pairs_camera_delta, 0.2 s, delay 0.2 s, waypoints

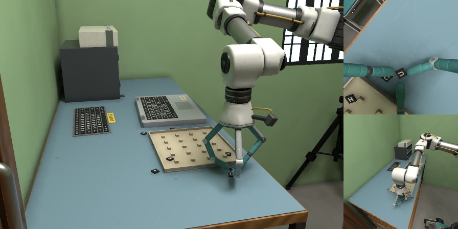R 153 159 828, 0 95 32, -89 15 -43, 24, tips 0 -19 167, 16 9 167, -15 9 167. Base. Camera 415, 0 -95 -33

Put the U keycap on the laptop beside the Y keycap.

position x=-2 y=+13 z=+7 rotation rx=-0.1 ry=-0.2 rz=+0.0 grip=-1 index index_x=-1 index_y=+0 index_z=+0 middle middle_x=+0 middle_y=+0 middle_z=+0 | base forward=+0 left=+1 turn_left=+0.0
